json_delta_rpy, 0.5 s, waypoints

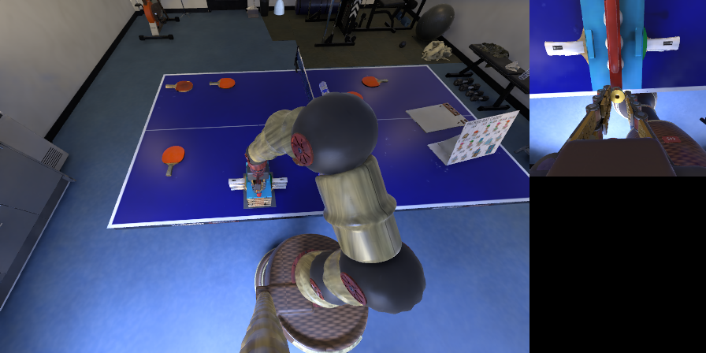R 432 198 243, 0 0 -100, 1 -100 0, 25. Base. Head -3 60. Camera 42 191 1038, 49 -3 -87, -5 -100 0

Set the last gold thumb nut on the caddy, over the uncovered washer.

{"arm": {"position": {"x": 0.5, "y": 1.1, "z": -3.8}, "grip": 0.00}, "base": {"forward": 0.2, "left": 0.0, "turn_left": 0.0}}
